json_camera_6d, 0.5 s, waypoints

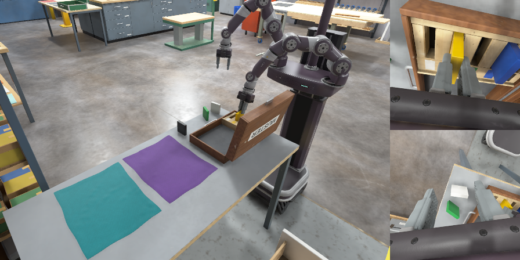R 190 -427 1697, -2 82 57, 96 17 -22, 60. L 294 -118 1583, -22 90 37, 70 41 -59, 15. Base. Camera 893, 1 -82 -57
{"right": {"position": [0.190, -0.427, 1.697], "rotation": [0.280, -0.541, 0.793, 0.960, 0.174, -0.220], "gripper": 0.060}, "left": {"position": [0.294, -0.118, 1.583], "rotation": [0.682, -0.127, 0.720, 0.697, 0.410, -0.588], "gripper": 0.015}, "base": [0.000, 0.000, 0.000]}

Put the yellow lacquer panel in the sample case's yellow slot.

{"right": {"position": [0.190, -0.427, 1.697], "rotation": [0.280, -0.541, 0.793, 0.960, 0.174, -0.220], "gripper": 0.060}, "left": {"position": [0.294, -0.108, 1.591], "rotation": [0.678, -0.112, 0.726, 0.698, 0.407, -0.589], "gripper": 0.000}, "base": [0.000, 0.000, 0.000]}
